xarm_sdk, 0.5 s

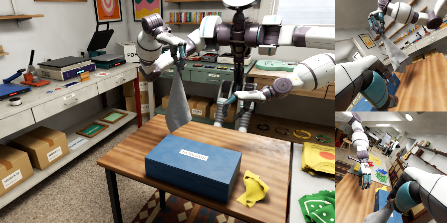R 683 -139 1202, 9 25 -96, 34 90 27, 0, tips 19 47 154, 26 64 155, 6 62 155. L 629 106 972, 25 -43 -87, -43 75 -50, 40, tips 21 -28 153, 30 -88 155, 6 -88 154. Base. Camera 1655 294 1456, -80 -42 -42, -45 89 -2
right.set_servo_cartesian([683.1, -139.4, 1201.7, 164.5, -0.1, 159.4])
right.set_gripper_position(0)
right.move_thumb(18.9, 47.2, 154.1)
right.move_index(25.7, 63.6, 154.9)
right.move_middle(6.0, 62.4, 154.6)
left.set_servo_cartesian([628.7, 106.1, 971.6, -150.2, 0.0, -150.3])
left.set_gripper_position(286)
left.move_thumb(21.3, -27.6, 153.1)
left.move_index(29.8, -87.9, 154.8)
left.move_middle(5.8, -88.3, 154.5)
base.move(0.0, 0.0, 0.0)

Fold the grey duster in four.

right.set_servo_cartesian([682.6, -138.9, 1204.2, 164.5, -0.1, 159.4])
right.move_thumb(24.0, 75.4, 143.3)
right.move_index(28.3, 45.6, 147.8)
right.move_middle(6.6, 54.7, 150.8)
left.set_servo_cartesian([629.8, 105.3, 973.1, -150.3, -1.7, -150.3])
left.set_gripper_position(343)
left.move_thumb(21.3, -22.6, 153.1)
left.move_index(29.8, -93.4, 154.9)
left.move_middle(5.8, -93.3, 154.5)
base.move(0.0, 0.2, 0.0)
